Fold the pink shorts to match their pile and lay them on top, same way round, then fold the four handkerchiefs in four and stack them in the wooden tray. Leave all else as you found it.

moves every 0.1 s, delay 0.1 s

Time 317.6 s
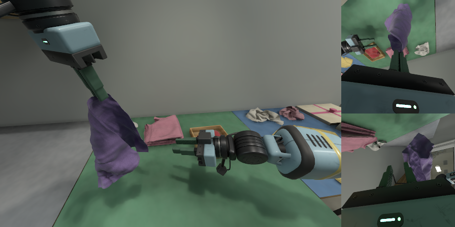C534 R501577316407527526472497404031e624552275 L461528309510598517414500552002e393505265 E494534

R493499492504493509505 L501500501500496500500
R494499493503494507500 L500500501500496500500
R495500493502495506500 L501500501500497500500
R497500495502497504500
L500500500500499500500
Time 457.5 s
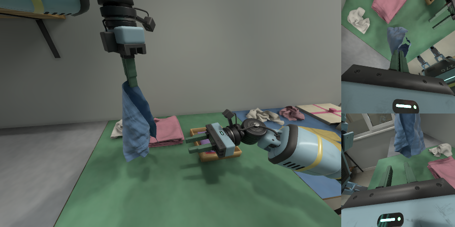C534 R512574315402517489489500599032e625568270 L473528328500600500564500423002e426491269 E494534

hold
hold
R499499500500503499500
R499499500500506497500
R498499500500508495500
R497500500499510494500
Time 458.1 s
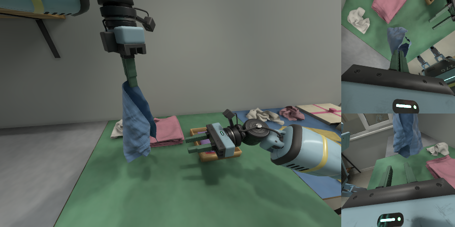C534 R512574315402520495495500600032e626567270 L473528328500600500564500423002e426491269 E494534

R495500500499512494500
R494501501500513493500e505474501
R493501502500513493500e502468505
R494500503500513493500
R495501503499511495500
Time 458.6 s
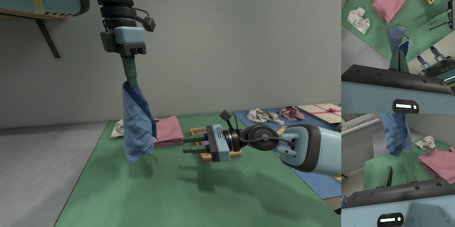C534 R508574315406531516517500599032e628555270 L473528328500600500564500423002e426491269 E494534

R496500502499508497500 L500499500
R497501502500506498500
R497501502500506498500
R494502501500507499500
R491501503500509500500
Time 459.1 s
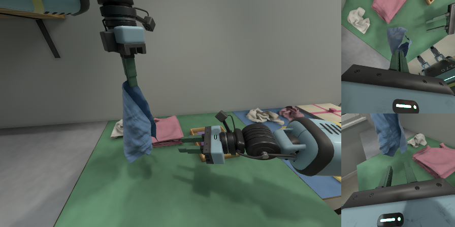C534 R506574316411536528530500595032e627543273 L473528328500600500564500423002e426491269 E494534

R490501505501511501500
R488502508501513501500
R486503509501514502500
R484503509502514502500
R485503508502512502500
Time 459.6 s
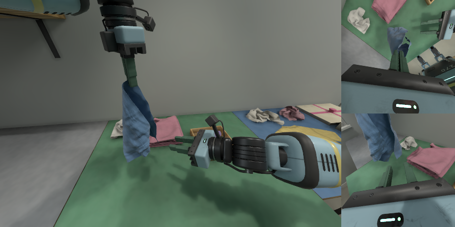C534 R499575319418533547550500587032e621558277 L473528328500600500564500423002e426491269 E494534

R487503507501510501500
R490503506500508501500
hold
hold
R500499500
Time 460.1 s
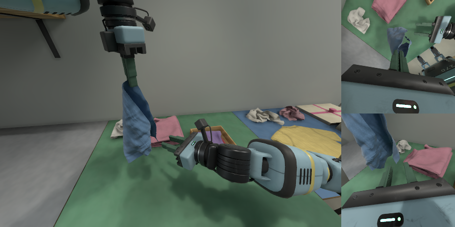C534 R494577322425531558561501579032e612569282 L473528328500600500564500423002e426491269 E494534

hold
hold
hold
hold
hold
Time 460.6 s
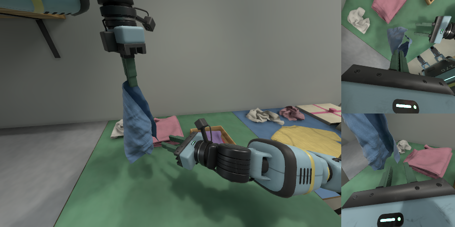C534 R494576322425531558561500579032e612568283 L473528328500600500564500423002e426491269 E494534

hold
R497502502
R494503505
R491504508e491501506
R489505509e488502507
R487506510e487503508
R487506510e487504507
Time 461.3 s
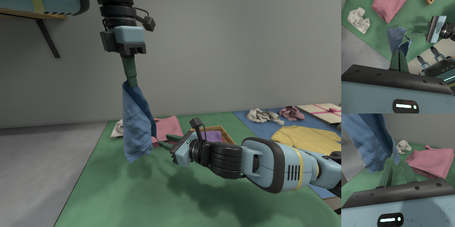C534 R490578325425531558561500579032e608569285 L473528328500600500564500423002e426491269 E494534

R487505510501500500500e486504507
R487505509e487504506
R490505508
R494503506
hold
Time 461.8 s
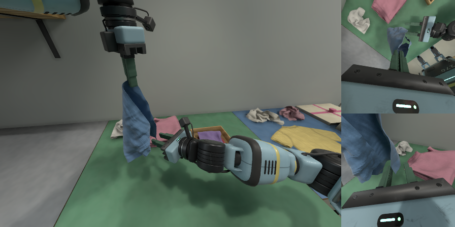C534 R483581330425531558561500579032e602571288 L473528328500600500564500423002e426491269 E494534

R499500500
hold
hold
hold
hold
hold
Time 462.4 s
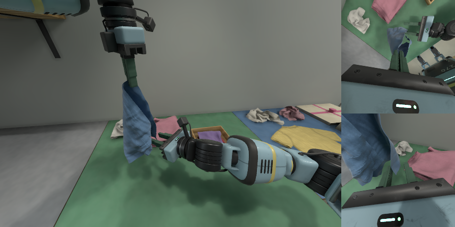C534 R483581331425531558561500579032e601572289 L473528328500600500564500423002e426491269 E494534

hold
hold
hold
R500500500500500500486
hold
hold
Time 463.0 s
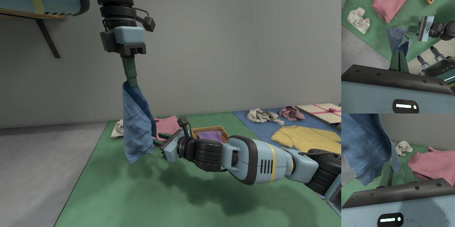C534 R483581331425531558561500579023e601572289 L473528328500600500564500423002e426491269 E494534

hold
R500500500500500500482
hold
hold
hold
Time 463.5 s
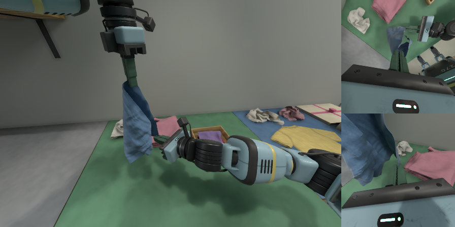C534 R483581331425531558561500579002e601572289 L473528328500600500564500423002e426491269 E494534

hold
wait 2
R503498498499499498500 L499500497501502499500
R507497496498497495500 L498500494502503497500
R511495493498495493500 L496500492502504495500
R513494492498493492500 L495501490502505494500
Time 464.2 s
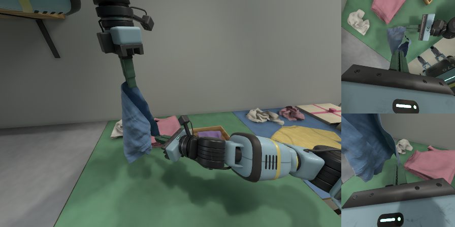C534 R485580329425536555559499581002e602569289 L472528326503600501561500421002e423491268 E494534

R515493491497492491500 L495501489502506493500
R517491491497492490500e514460498 L494502488503506493500
R518490490497492490500 L494503487503506493500
R518489490496492490500 L493504487503506493500e470511495
R517488490496491490500 L493505488502506493500
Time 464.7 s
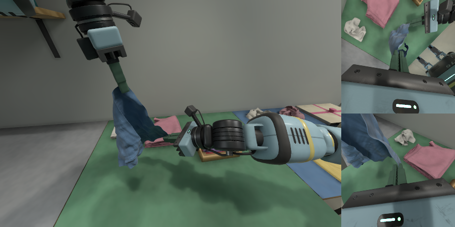C534 R493576324425551543546493589002e610550288 L469529320515599506552497415002e409491264 E494534

R517488491497491489500 L492507488502506493500
R518487490497492489500 L493508488503507493500e472515494
R518485489496492490500 L493508488503507493500e472520497
R516485489496491490500 L494509488503506493500e475518495
R515484490496491490500 L495510488503506493500e477516492
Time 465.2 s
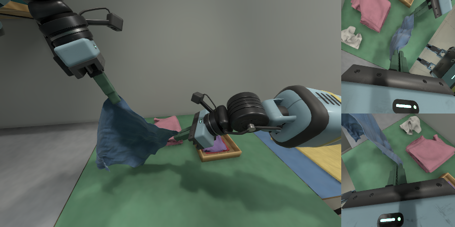C534 R503569319431567528530491595002e615537283 L465533314529595508541495409002e393500261 E494534

R515483489497492490500 L496510488502507493500
R514482489497492490500 L496510488502507493500
R513482489497491490500 L497511488503506493500
R511482490496491490500 L498511488503506493500
R510483489496492490500e492482501 L499511488502507493500
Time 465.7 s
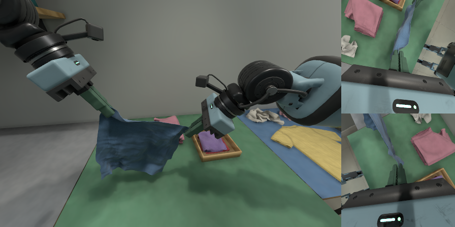C534 R511559313442580514513492599002e616529281 L463539307542590509529496404002e381508256 E494534

R510483489497492490500 L500511489502507493500
R510483489497491489500 L502511489503506493500
R509483489497492490500 L503510489503506494500
R507486490497493491500 L502508490503506494500
R506488492498493492500 L502506491502506494500
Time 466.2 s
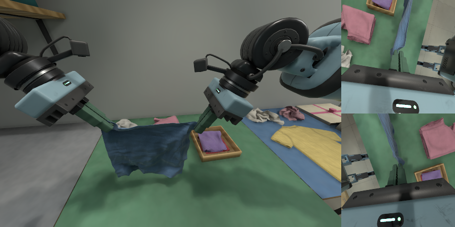C534 R516550307457590502497497600002e611521282 L464544301554584508517498402002e374516252 E494534

R504490493498494493500 L502505492502504495500
R503492495498496495500 L502505494501503497500
R502496497499498497500
L500500500500501500500
hold
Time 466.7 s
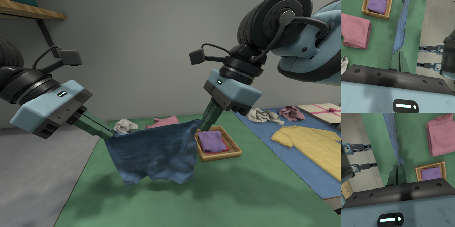C534 R518546304466594496489500599002e607516284 L465546298560580506511500401002e370520250 E494534

L500500500
hold
hold
hold
hold
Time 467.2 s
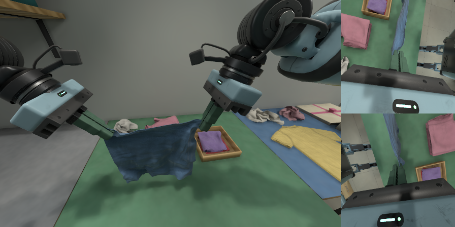C534 R518546304466594496489500599002e607516284 L465546298560580506511500401002e370520250 E494534

hold
hold
hold
R500500500
hold
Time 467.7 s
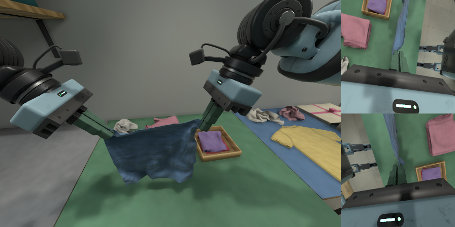C534 R518546304466594496489500599002e607516284 L465546298560580506511500401002e370520250 E494534

hold
hold
hold
hold
hold
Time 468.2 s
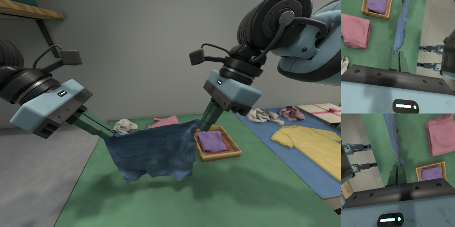C534 R518546304466594496489500599002e607516284 L465546298560580506511500401002e370520250 E494534

hold
hold
hold
hold
R500506499500500498500 L499506499500500499500
R501512499500500497500 L499512498501500497500
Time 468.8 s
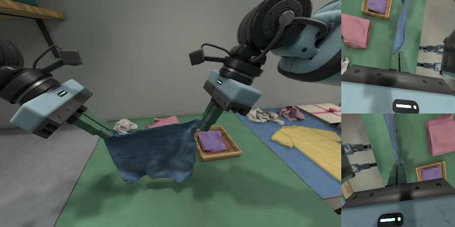C534 R518546304466594496489500599002e607516284 L465546298560580506511500401002e370520250 E494534

R501517499501500495500 L499518498501500496500
R501520499501500494500 L499521498500500495500
R501523499501500493500 L499523499500500495500
R501525501501500493500e494501504 L498524501501500495500e493513494
R501525506500499495500 L498525505501501496500e496511497
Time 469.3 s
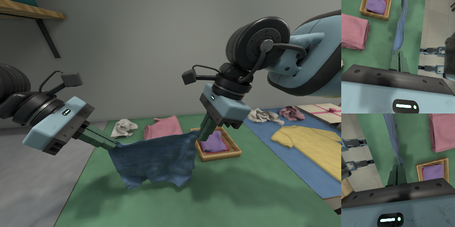C534 R518556304475597498489500599002e605518286 L464556297566575507511500401002e366527248 E494534

R500523511 L498524511500500497500
R499521515498500499500 L498522515498500498500
R499519517497500499500 L498519517496500499500
R499517518495500499500 L497517518495500499500
R498516520494500499500 L497516520495500499500
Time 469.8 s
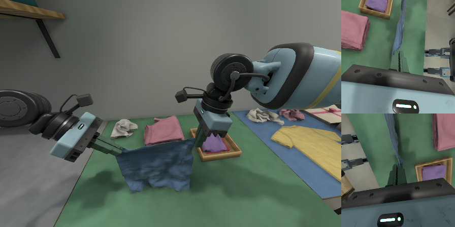C534 R518568310480598495489503599002e602522289 L463568303570571505511497401002e366533249 E494534

R498515521494500499500 L497515522494500500500
R498514522495500499500 L497514522494500500500
R498514522496500499500 L497514522495500500500
R498514522496500500500 L497514522496500500500
R498514522497500500500 L497514522497500500500
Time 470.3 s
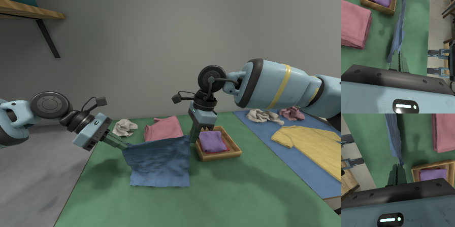C534 R516576321482597485489513598002e595528294 L462576315571571498511486402002e371538258 E494534

R498514522498500500500e486505507 L497514522498500500500e511505514
R498514522498500500500 L497515522498500500500e511503512
R498514522 L496515522
R498514523499500499500 L497514522498500500500
R498514523499500499500 L497514522
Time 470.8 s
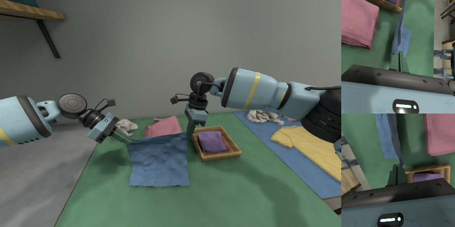C534 R515585334482596480489518598002e587533298 L461585327571570495510482402002e378542266 E494534

R498514523500500500500 L496514523
R498514522502500500500 L497514523502500501500
R498513521503500500500 L497514521503500501500
R498511519503500500500 L497512519
R499509515 L497510515502499500500
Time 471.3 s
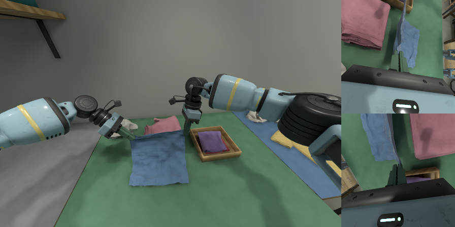C534 R513592346482597481489517598002e578538301 L459592339571570495510483402002e386547273 E494534

R500507511502500500500 L498507511
R500504506 L499503505501500501500
hold
hold
L499500500
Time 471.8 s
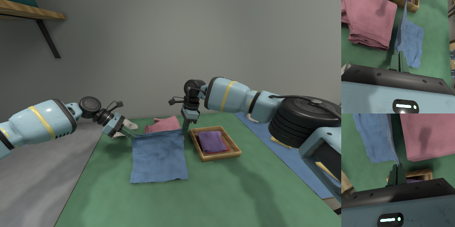C534 R513595351482597483489515598002e574540302 L459595344571571497511485402002e389549275 E494534

hold
hold
R501500499502500501500 L500500499502500500500
R500500499504500501500 L500500499504500501500
R501499498505500501500 L499499498505500501500
R501500497506500500500 L499499497506501502500
